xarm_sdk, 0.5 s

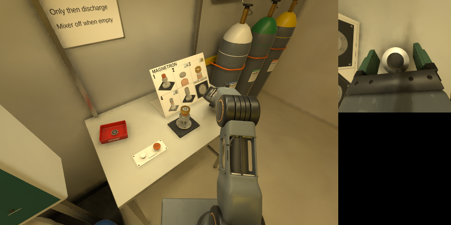R 707 -137 56, 53 -47 -71, -67 -75 0, 78. Base. Head 1 44. Camera 22 167 637, 71 1 -70, 1 -100 0
arm.set_servo_cartesian([707.2, -137.5, 56.5, 179.9, -44.8, -41.7])
arm.set_gripper_position(708)
base.move(0.0, 0.0, 0.0)
head.move(0.6, 44.5)

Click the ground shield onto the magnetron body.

arm.set_servo_cartesian([706.6, -137.3, 29.7, 180.0, -44.8, -41.6])
